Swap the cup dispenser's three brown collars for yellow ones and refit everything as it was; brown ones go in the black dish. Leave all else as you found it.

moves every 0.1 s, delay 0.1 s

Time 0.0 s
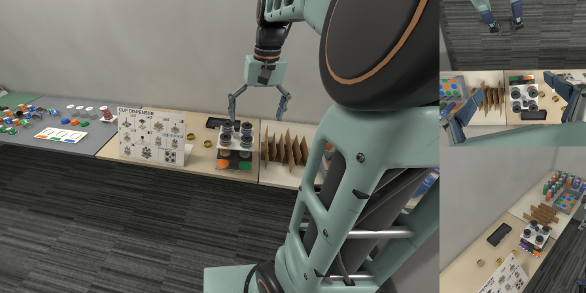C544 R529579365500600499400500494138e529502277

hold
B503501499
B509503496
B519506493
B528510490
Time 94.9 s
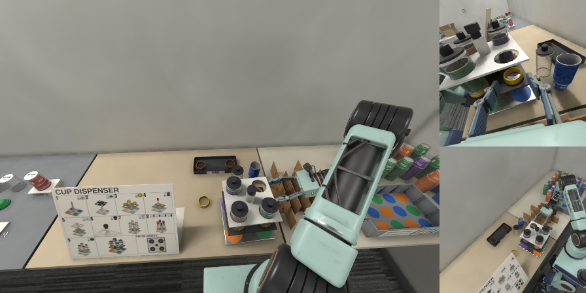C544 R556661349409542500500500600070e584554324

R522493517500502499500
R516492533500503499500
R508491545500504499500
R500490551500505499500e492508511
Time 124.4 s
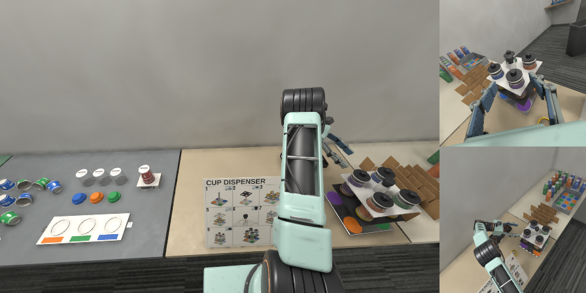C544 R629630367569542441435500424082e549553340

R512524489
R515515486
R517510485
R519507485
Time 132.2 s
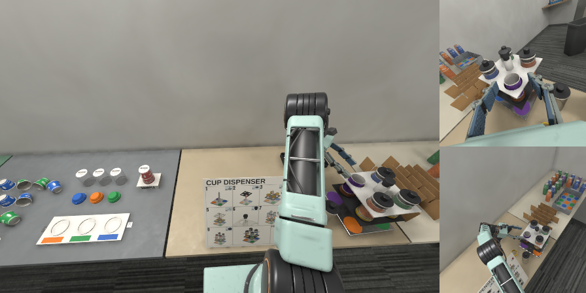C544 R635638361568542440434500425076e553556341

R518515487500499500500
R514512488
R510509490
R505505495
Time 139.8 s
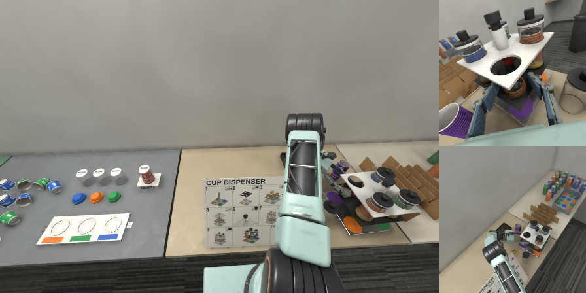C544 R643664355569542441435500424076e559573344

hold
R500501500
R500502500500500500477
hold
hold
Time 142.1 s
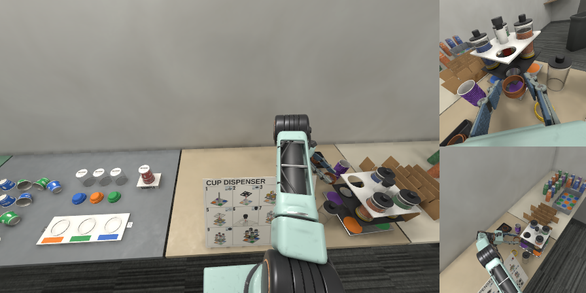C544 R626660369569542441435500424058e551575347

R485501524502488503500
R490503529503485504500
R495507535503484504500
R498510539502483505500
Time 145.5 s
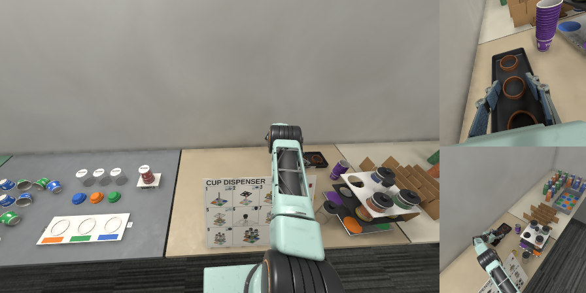C544 R624684417579562504505500400066e550586348

R498482500
R498477500500501499500e494483499
R497479498500503499515e493486499
R495485493500507498500
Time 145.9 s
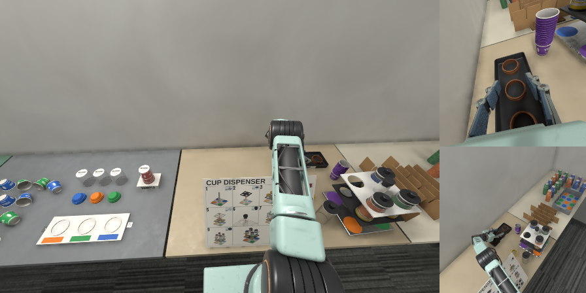C544 R623678417579561504505500400066e549581348

R494490485500511497500
R491496475499514496500
R489497468499516495500
R487499462499517495500
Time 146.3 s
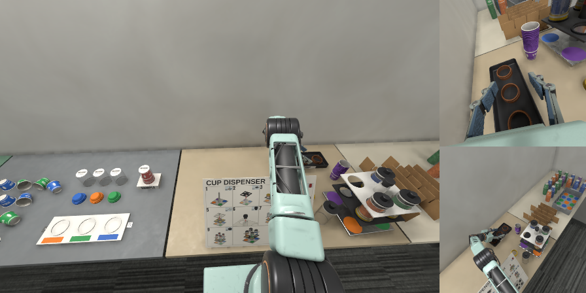C544 R620673411581558492490500400081e546579348

R486500460499518496500
R486502458498518496500
R486504459498518496500
R487506459497518496500
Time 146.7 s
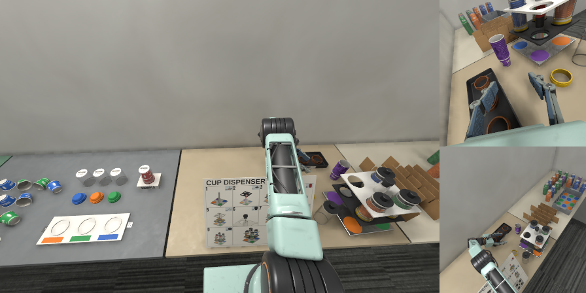C544 R614673394580552470465500406081e543580349

R487507458497518496500
R489509459497518497500
R490510462497517497500
R493511469498516498500
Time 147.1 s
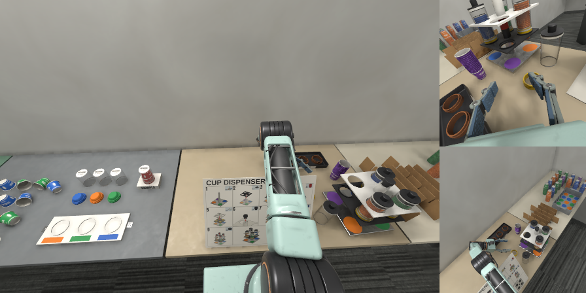C544 R609675376572546449442500418081e543583349

R496512476498514498500
R500510485499511499500
R501507493499506500500
R500503497500503500500
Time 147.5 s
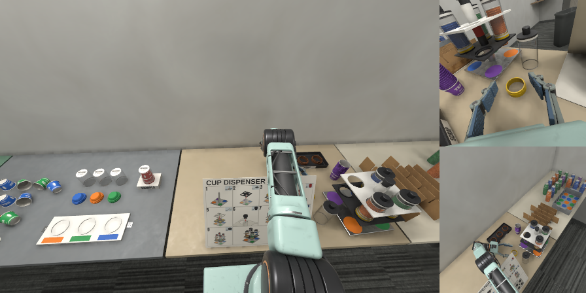C544 R607680366562543434427500432081e547591349

hold
hold
hold
R504506497
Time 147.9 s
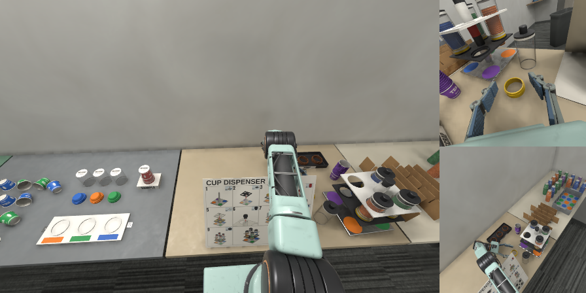C544 R607681365560543432425500434081e548592349

R508512494
R508514494
R504512496
hold
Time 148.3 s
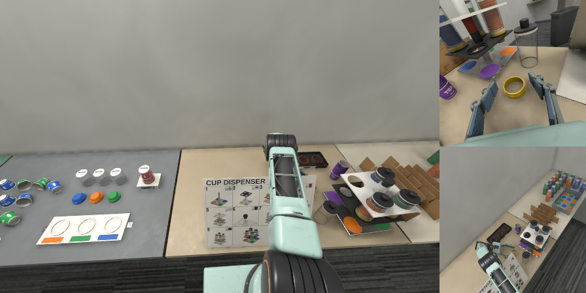C544 R610685363560543432425500434081e549595348

R501502499
hold
R500500500500500500473
hold
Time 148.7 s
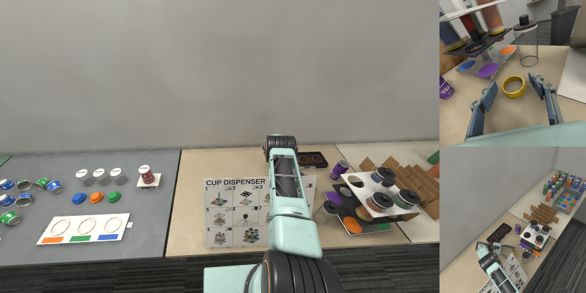C544 R610686362560542432425500434081e549596348

hold
hold
hold
hold
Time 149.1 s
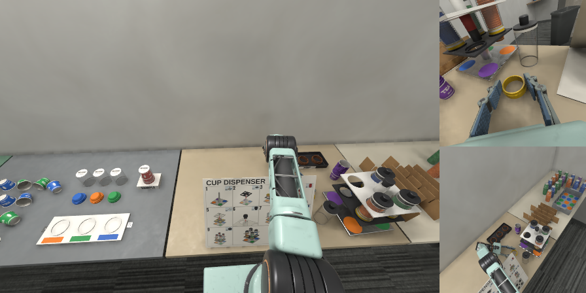C544 R610686362560542432425500434058e549596348

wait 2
R500491500
R501481501e495483502
R506472507500498500500
R511466514499495500500
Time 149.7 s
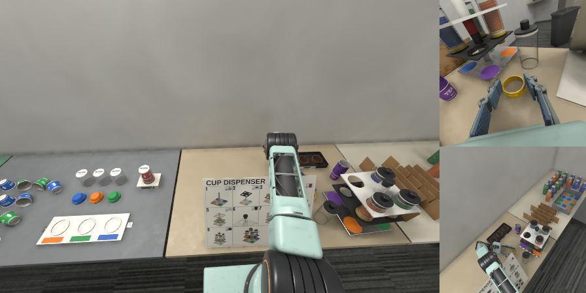C544 R610683362560543432425500434058e548592349

R517462519499494500500
R521462520500494500500
R521467516500494500500
R520474510500495499500
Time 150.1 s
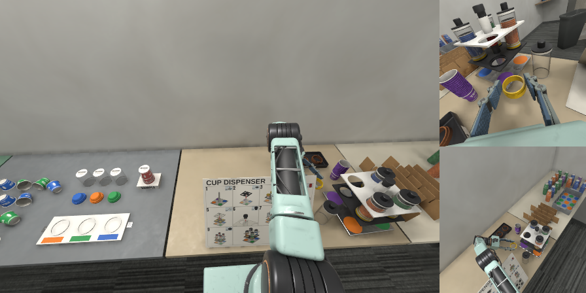C544 R617667370565543437431500428058e549583348

R519486499500497499500
R521494491
R522500484500499500500
R522502482
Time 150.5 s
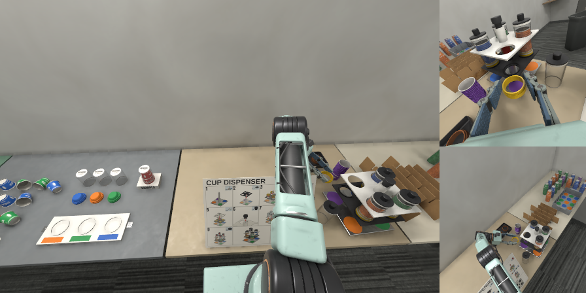C544 R625660370568542440434500425058e551577347

R521503482
R521504482
R521503482
R521502482
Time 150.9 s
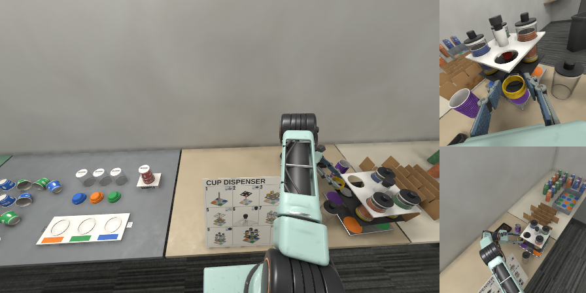C544 R635661362569542441435500424058e556573345

R518502485
R513501490
R507500494
hold
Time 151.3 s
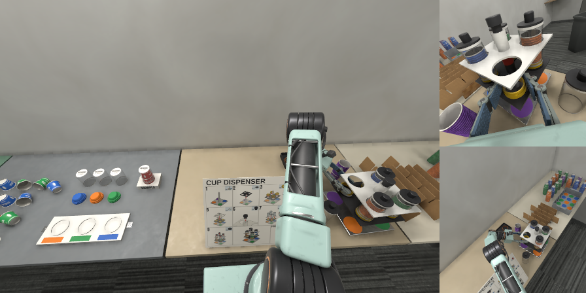C544 R642662356569543441435500424058e560572344

hold
hold
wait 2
R500501500
R500504500
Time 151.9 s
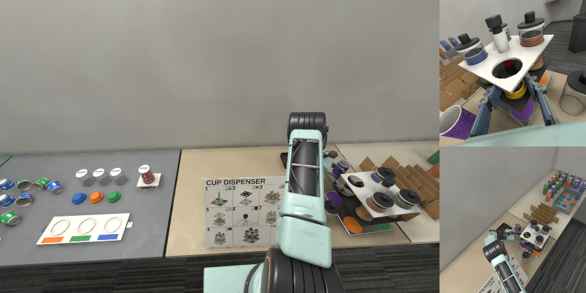C544 R643662355569543441435500424058e560571344

R500507500
R500506500
hold
R500500500
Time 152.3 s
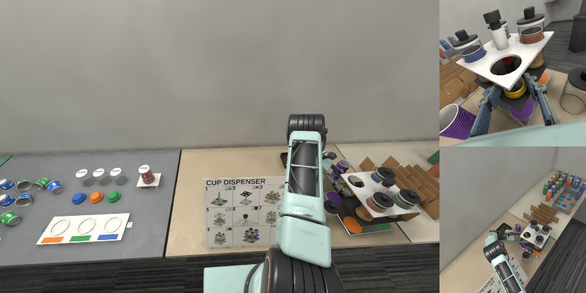C544 R643664355569542441435500424058e560573344

hold
R500500500500500500512
hold
hold
hold
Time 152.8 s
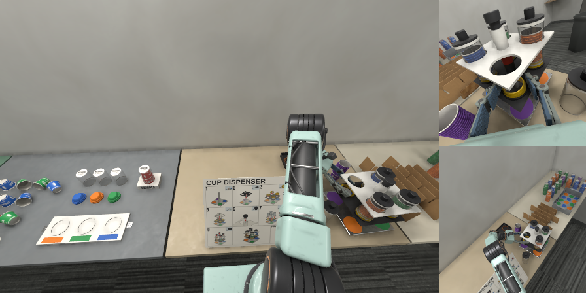C544 R643664355569542441435500424069e560573344

hold
hold
R493498506
R485496513
R478495519
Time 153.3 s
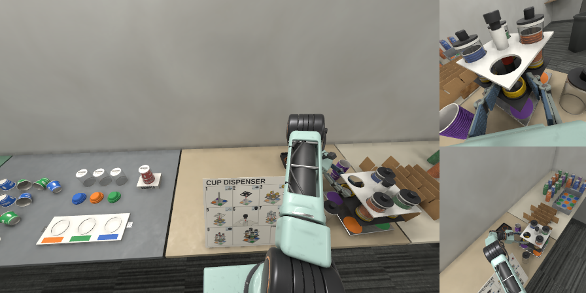C544 R642664356569542441435500424070e559573344

R475494521
R473494522
R475494522500500500506
R480493526500497500500
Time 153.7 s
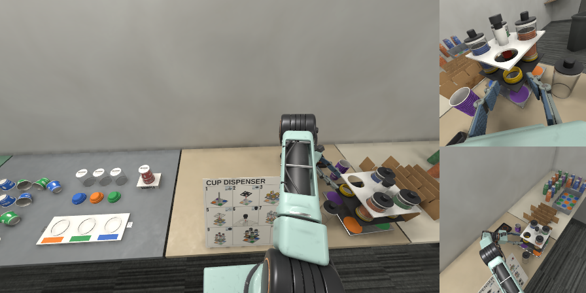C544 R632661365569542441435500424070e554574346

R488491528500494500500
R505487533500490500500
R523484537500488500500
R537486533500487500500
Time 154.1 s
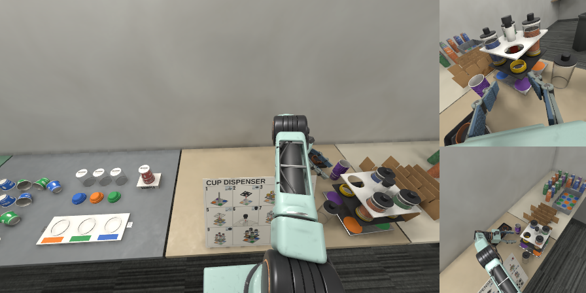C544 R627657378574543447442500419076e551577347

R544490526500487500500
R545495518500488500500
R541500511500489499500
R530505504500492499500
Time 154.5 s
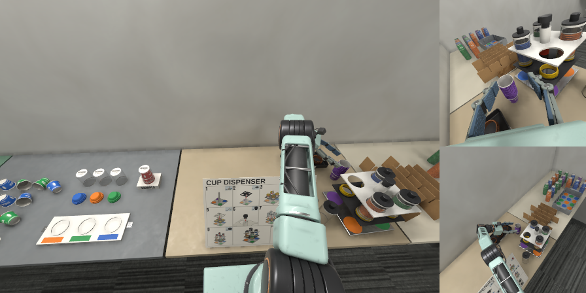C544 R644653389581543461457499410076e557580346

R518508500500495499500
R508506499500497500500
hold
R500500501
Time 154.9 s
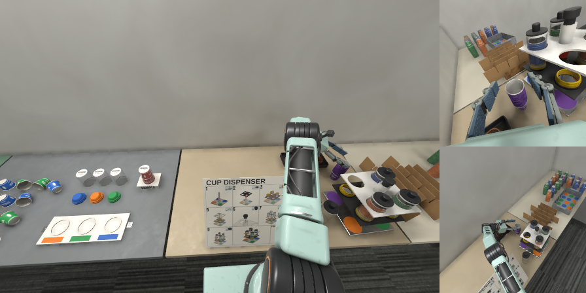C544 R653655390585542467464499407076e560581345

hold
hold
R504507498
R507514497
